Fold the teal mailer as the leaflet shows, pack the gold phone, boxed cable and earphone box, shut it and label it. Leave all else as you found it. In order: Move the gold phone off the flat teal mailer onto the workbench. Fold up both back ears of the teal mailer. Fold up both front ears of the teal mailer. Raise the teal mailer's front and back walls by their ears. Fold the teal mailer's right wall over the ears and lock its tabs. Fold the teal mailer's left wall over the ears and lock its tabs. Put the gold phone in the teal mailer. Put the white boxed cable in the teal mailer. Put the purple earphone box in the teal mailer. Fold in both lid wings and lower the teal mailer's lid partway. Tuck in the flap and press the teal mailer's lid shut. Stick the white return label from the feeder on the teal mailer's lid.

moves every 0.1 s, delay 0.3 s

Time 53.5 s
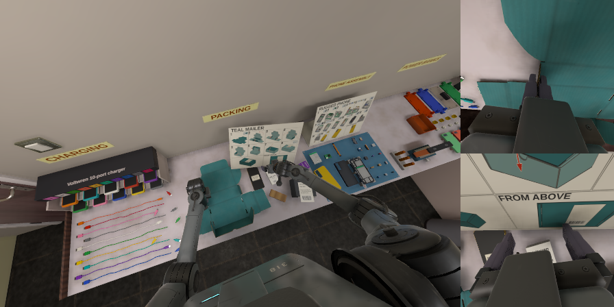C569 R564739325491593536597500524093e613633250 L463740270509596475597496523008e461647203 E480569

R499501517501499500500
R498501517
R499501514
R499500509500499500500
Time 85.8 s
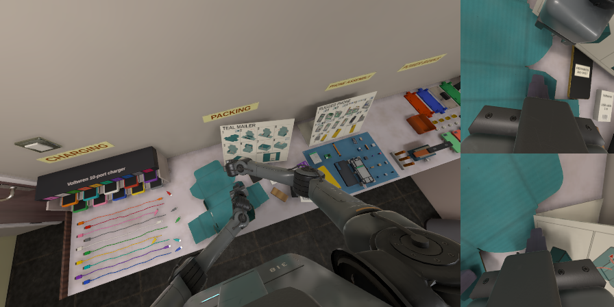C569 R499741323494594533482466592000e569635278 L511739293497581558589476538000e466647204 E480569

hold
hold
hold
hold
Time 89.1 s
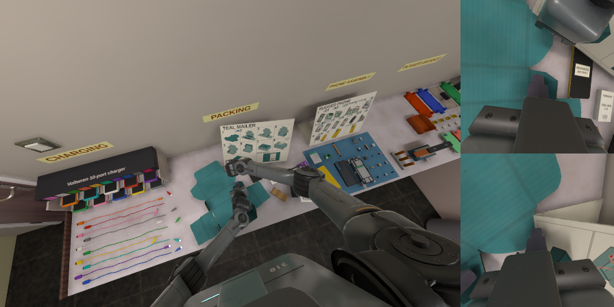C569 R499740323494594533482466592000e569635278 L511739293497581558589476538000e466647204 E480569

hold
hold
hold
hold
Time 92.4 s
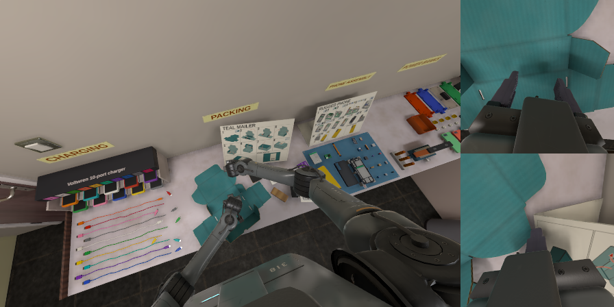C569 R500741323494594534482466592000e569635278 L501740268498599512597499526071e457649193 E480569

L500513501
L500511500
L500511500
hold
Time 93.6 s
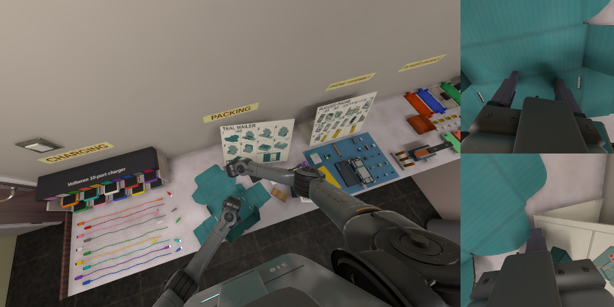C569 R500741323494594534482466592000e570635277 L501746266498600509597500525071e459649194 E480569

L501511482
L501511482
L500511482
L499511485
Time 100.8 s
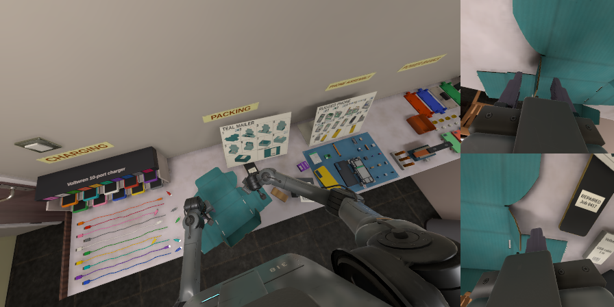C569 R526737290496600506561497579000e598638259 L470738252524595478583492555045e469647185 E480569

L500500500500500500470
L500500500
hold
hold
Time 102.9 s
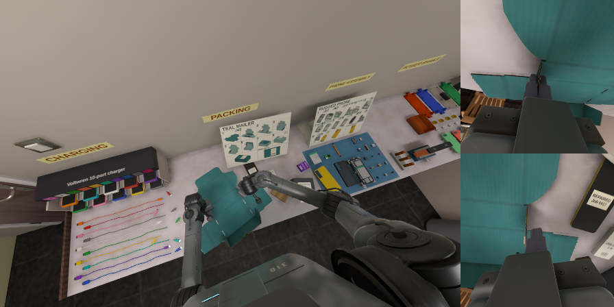C569 R521731284496600505564499577002e596640255 L470740251526593474583493555007e469647186 E480569

R523485471493515504500
R521492465493516504500
R519498461494516504500
R518500459494515504500
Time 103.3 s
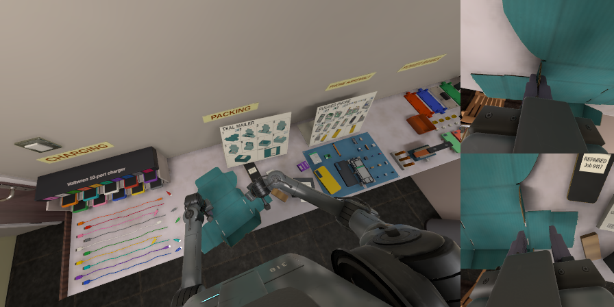C569 R531722274489599497578510561056e608637246 L470740251526593474583493555007e469647186 E480569

R518501460494514504500
R514502469495512503500
R509503479497508502500
R504504490498504502500
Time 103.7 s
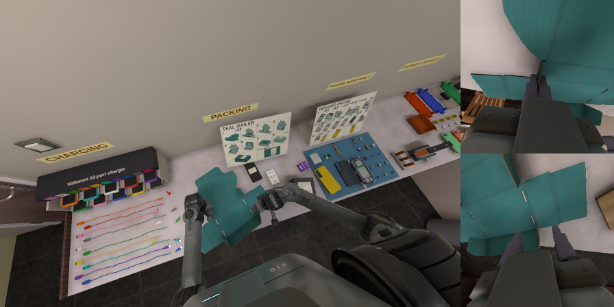C569 R539722256482598491589520540056e621630233 L470740251526593474583493555007e469647187 E480569

R502505496
R500504500
hold
hold
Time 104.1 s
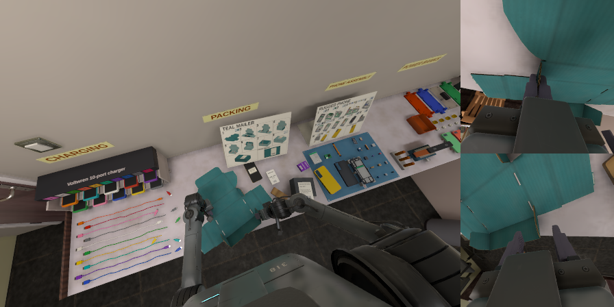C569 R542724251479597490592524532056e624627230 L470740251526593474583493555007e469647187 E480569

hold
R496517497500501500474
R492534495
R491535495501500501500
R493527498
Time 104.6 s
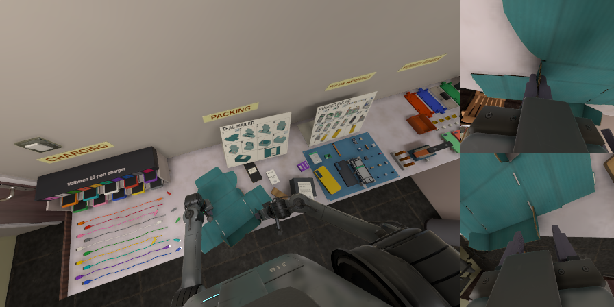C569 R542725251479597490592524532056e622629229 L470740251526593474583493555007e469647186 E480569

R497515499
hold
R501500500
R501500500500500500470
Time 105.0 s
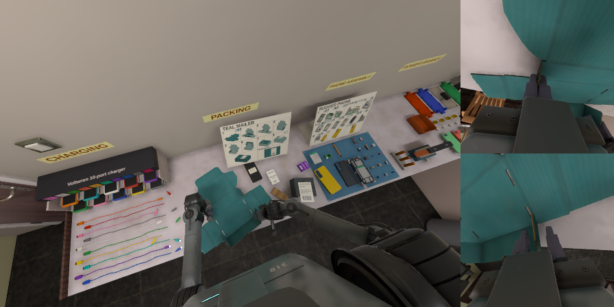C569 R538739249478597490592524532030e617633228 L470740251526593474583493555007e469647186 E480569

hold
hold
hold
hold
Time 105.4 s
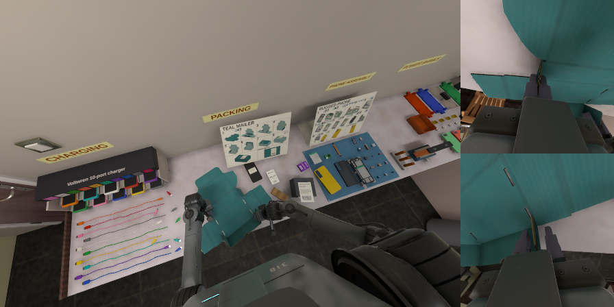C569 R538739249478597490592524532030e617633228 L470740251526593474583493555007e469647186 E480569

hold
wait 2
R500500501496503499500 L500498499506499506500
R499500501491506498500 L501497497511499511500
R500501499490507498500 L502496495513500512500
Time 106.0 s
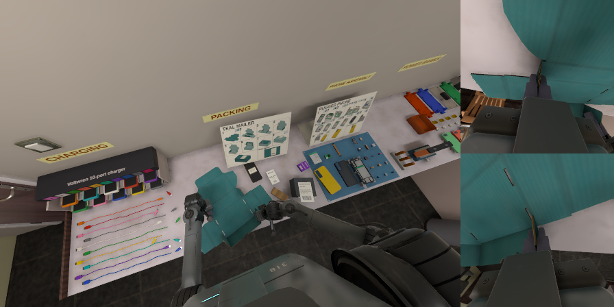C569 R538739249478597490592524532006e617633228 L470740251526593474583493555007e469647186 E480569

R500501499492507498500 L502496498514501511500
R500501499494505498500 L502497499514502510500e468498474
R499501499495505499500 L502497500514502510500
R498501498495507499500 L500497500511502507500
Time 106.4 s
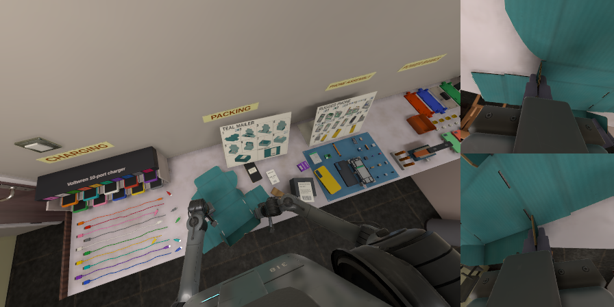C569 R538739249478596480594526521006e612636229 L471739250511599490584496555007e461647172 E480569

R498501497493510498500 L500498501508503504500
R496501496492511498500 L500499503509504505500
R495501497492512498500 L499499504511505506500
R495502496492512498500 L499499503511506506500
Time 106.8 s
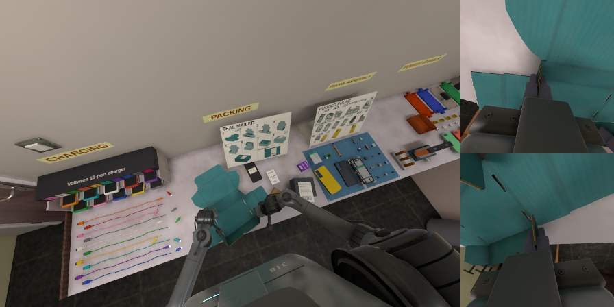C569 R537739248478594474596526510006e609638229 L472737250499600508586497551007e449646166 E480569

R496502497492512498500 L500499503509505505500
R495502497492512498500 L500499503507503503500
R495502497493513498500 L500499503506503503500
R494502497493513498500 L499500503509505504500
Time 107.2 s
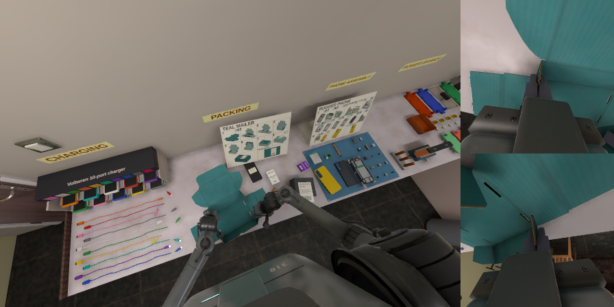C569 R536739246474590465597523490006e604641228 L471737251491597524590498544007e441645166 E480569

R494502498492513498500 L499500504513507505500
R493503498492512498500 L498500504514507505500
R494503499492511498500 L498499504513507505500
R495503499491511497500 L497500503513506505500
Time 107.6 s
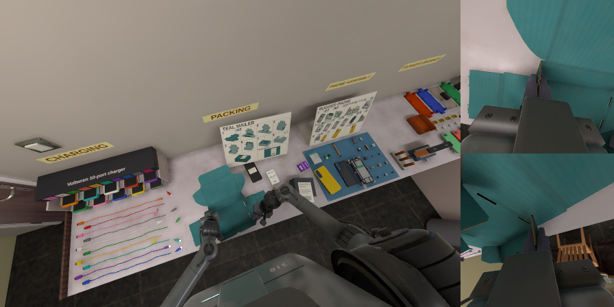C569 R534740245469586459593519470006e600642228 L470737253487592536593498538007e437645166 E480569

R494503499490510497500 L496501502515505505500
R495503499490510497500 L496501501516505505500
R495503499491509497500 L496501500517505505500
R497503499494505498500 L498502498516503505500
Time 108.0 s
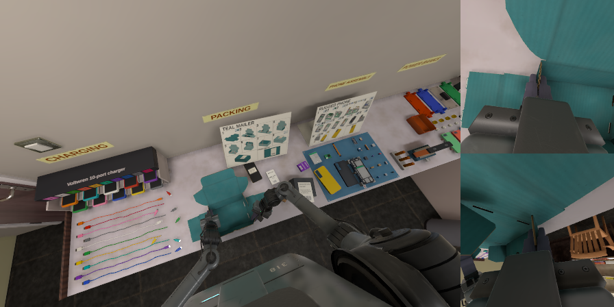C569 R532740244464580452587511452006e595644231 L469737255485582556596499528007e436644165 E480569

R499503499498502499500 L500503497515501504500
L501505497512500503500
L500507497509500503500
L500506498
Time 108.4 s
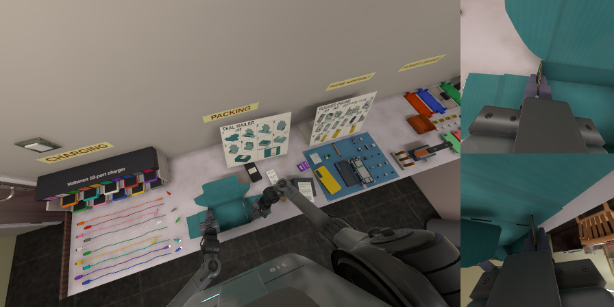C569 R530740244461575447582502443006e592645233 L469738254483565574597499522007e439644164 E480569

hold
hold
R501502499501500499510 L500507499
R501502499501500499511 L500508499501500500500
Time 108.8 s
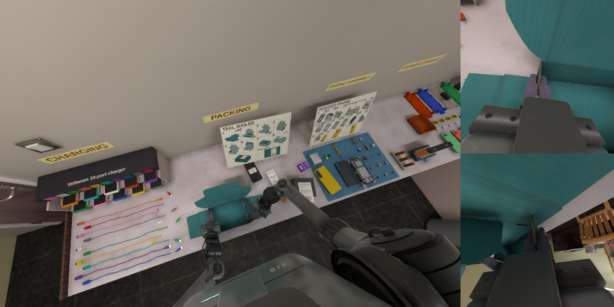C569 R530741244461575447582503443006e592645233 L469738254482558579598500522007e441645165 E480569

hold
L500509499
hold
R500501499
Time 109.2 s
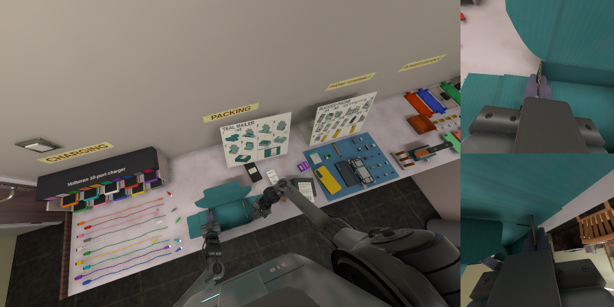C569 R530740244461575447582502443006e592645233 L469738254482558579598499522007e441645165 E480569

R500500500500500500500
R501500500501500500519
R502498502508500500500
R503496504515500500500
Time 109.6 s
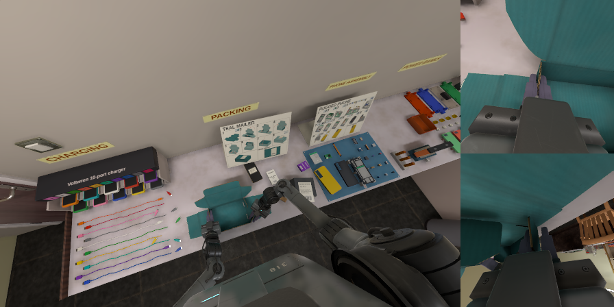C569 R530741244461576447582502443017e592645233 L469738254482558579598499522007e441645165 E480569

R503495504518500500500
R501494505518500500507
R499494505517498500500
R497494506515495500500
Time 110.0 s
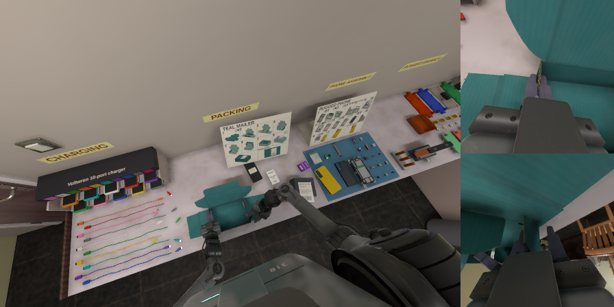C569 R530740246461584462582513444036e599643223 L469738254482558579598499522007e441645165 E480569

R493494508514492500500
R489493509513489500500e507497503
R488493509512487499500
R487493509512487499500
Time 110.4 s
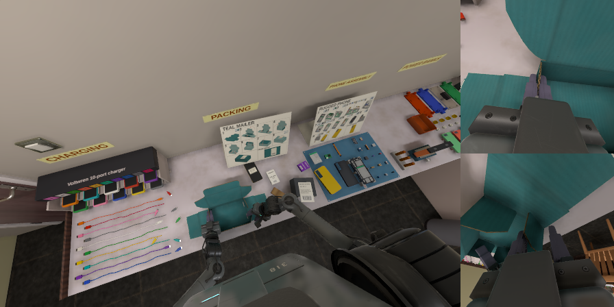C569 R528737249463591480586525455043e604639216 L469738254482558579598499522007e441645165 E480569

R484492504511486498500
R483492500509486497500
R489495499505491498500
hold
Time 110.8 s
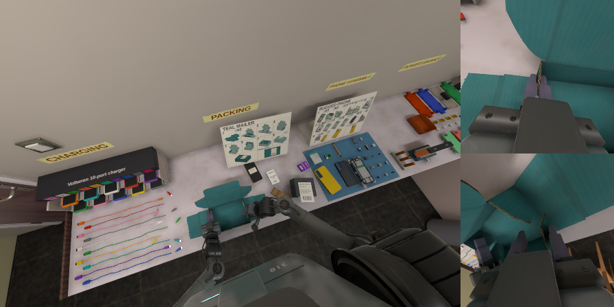C569 R522734252468594490593529479043e606639219 L469738254482558579598499522007e441645165 E480569

R501500499
hold
hold
hold
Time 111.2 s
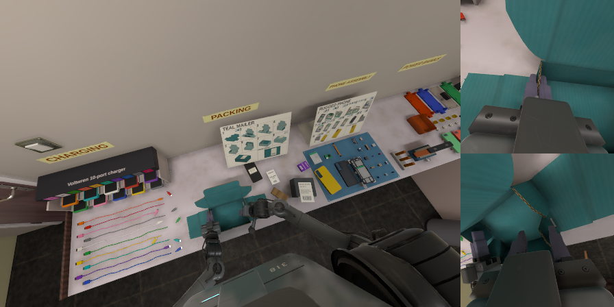C569 R519733252471595492595528488043e605640220 L469738254482558579598499522007e441645165 E480569

R501500499
hold
R501500499
hold
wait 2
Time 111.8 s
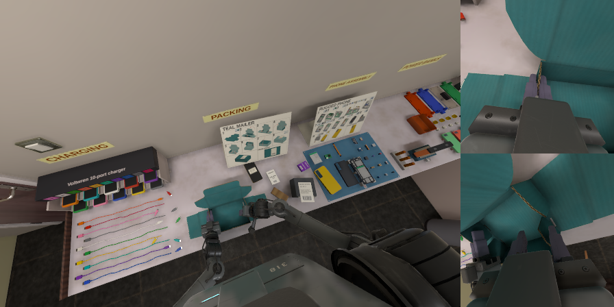C569 R519733251471595492595528487043e605640220 L469738254482558579598499522007e441645165 E480569

R507500505500498500500
R512500510501496500500
R509500512502494499500
R503500509503490499500
R499500509504487499500
R498501510505485498500
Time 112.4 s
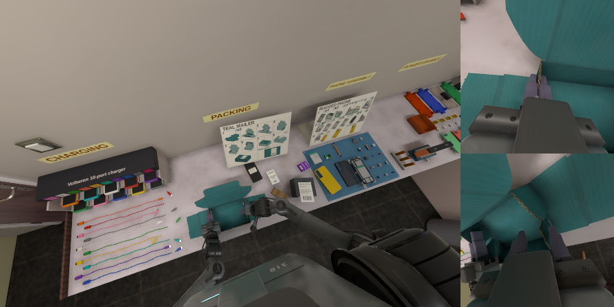C569 R522733254471595492596528492043e606639223 L469738254482558579598499522007e441645165 E480569

R497501510505486498500
R497500508504487499500
R495500505503491499500
R492500503502495499500
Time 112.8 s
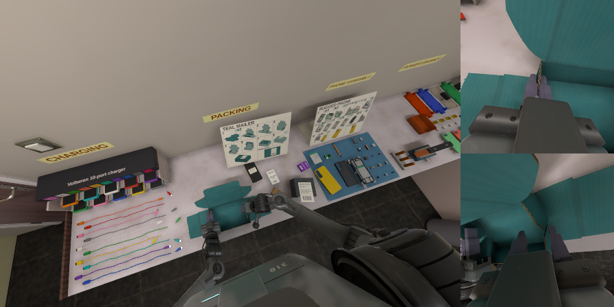C569 R521733259475596493596526513043e605640229 L469738254482558579598499522007e441645165 E480569

R487500499501497500500
R484500498
R489500498
hold
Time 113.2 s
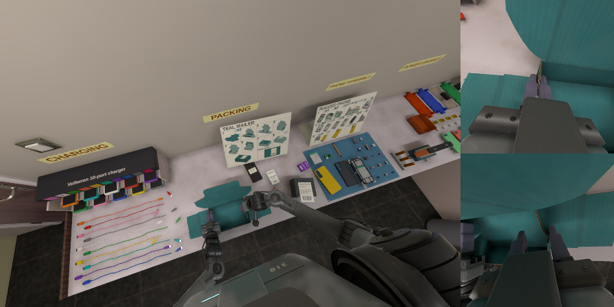C569 R518733261477597494594524526043e602642232 L469738254482558579598499522007e441645165 E480569

hold
hold
R509488501500500500486
R519478503500500499500e516492498
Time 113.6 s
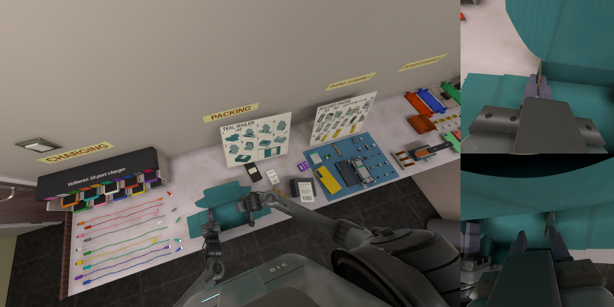C569 R514733260477597494593524526043e600643233 L469738254482558579598499522007e441645165 E480569

R527484501500500497500e520490499
R531496498501500496500
R540503497501500495500
R548506498502500494500
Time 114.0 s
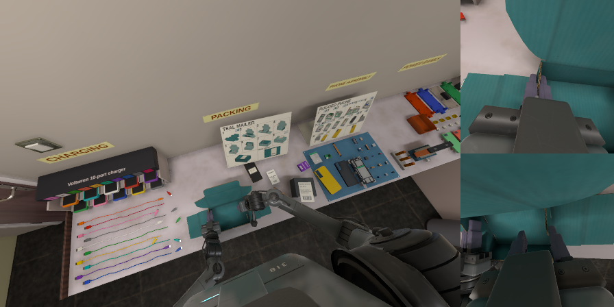C569 R519727261478597494594523526032e606640232 L469738254482558579598499522007e442645165 E480569

R549512502502500494500
R546519507501500495500
R543524511501500496500
R538527512501500497500
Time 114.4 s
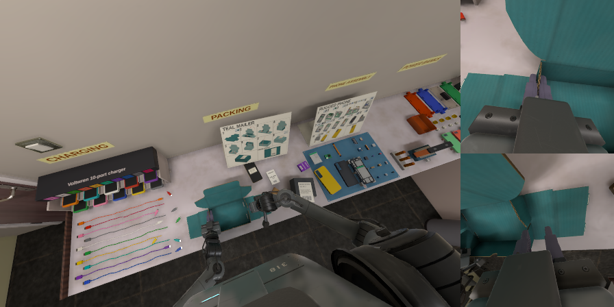C569 R537729260486599496595515527029e617633231 L469739254482558579598499522007e441645165 E480569

R525526508501500498500
R512522504
R504519501
R502515500
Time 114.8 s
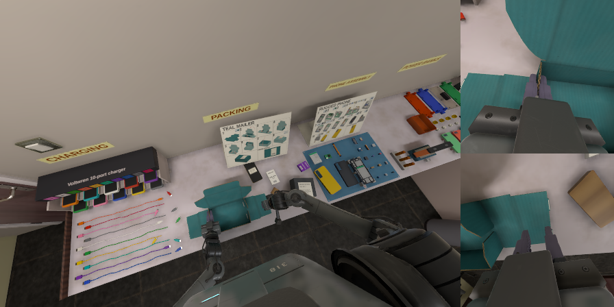C569 R555740264491600497596509527029e620630233 L469739254482558579598499522007e441645165 E480569

R501508499
hold
hold
R496502498
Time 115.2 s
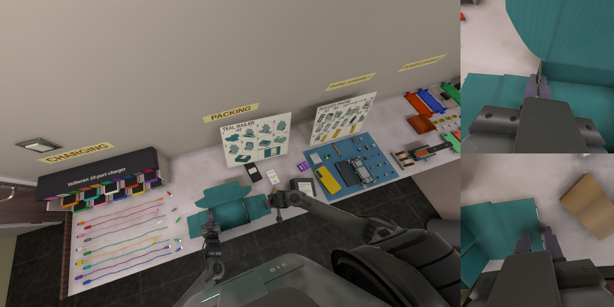C569 R556747265491600498596509527029e618632234 L469739254482558579598499522007e442645165 E480569

R492501497
R490501497
R491500497
R495498498
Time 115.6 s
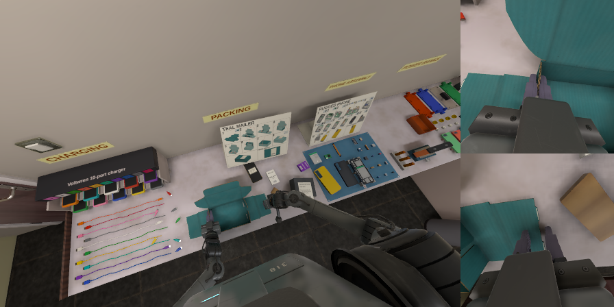C569 R556747265493600498596508527030e617633234 L469739254482558579598499522007e441645165 E480569

R496495499
R495489498
R494485498
R491482497e505497501
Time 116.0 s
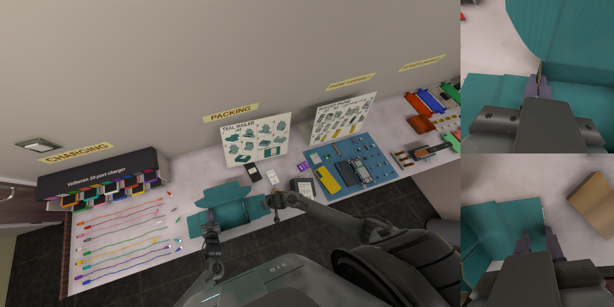C569 R554746264493600498596508527030e617633233 L469739254482558579598499522007e441645165 E480569

R488480496e504497501
R485481495
R486484495
R496494498
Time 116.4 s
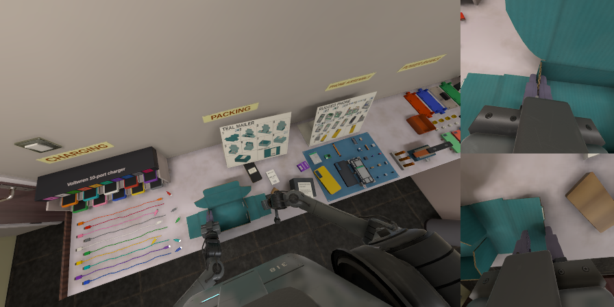C569 R552738264493600498596507527031e619631233 L469738254482558579598499522007e441645165 E480569

R509505502
R515516504
R515523504
R509524502500500500500
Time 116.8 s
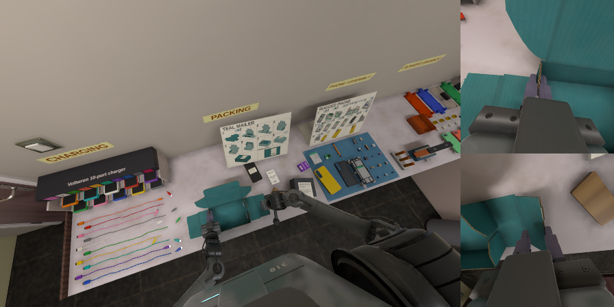C569 R551736264492600498596508527029e620631233 L469739254482558579598499522007e441645165 E480569

R503520500
R498511499
R495502498
R492489497
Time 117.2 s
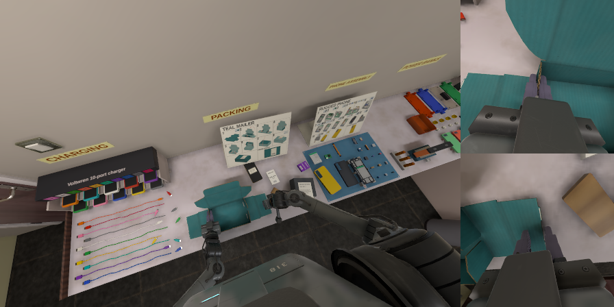C569 R555746265492600498596509527029e618632234 L469739254482558579597499522007e442645165 E480569

R489477496
R484472495
R480473493
R478475493
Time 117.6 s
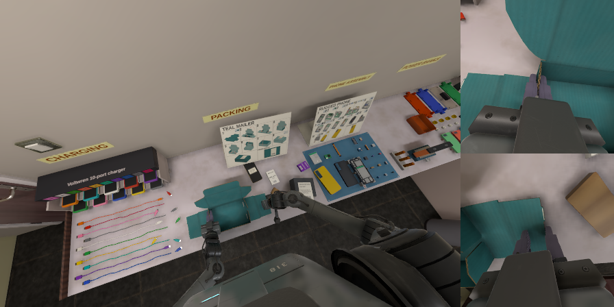C569 R553741264493600498596507527031e618632233 L469739254482558579598499522007e441645165 E480569

R477477492
R477479493e493506497
R477480493e490507497
R476481492e487509494
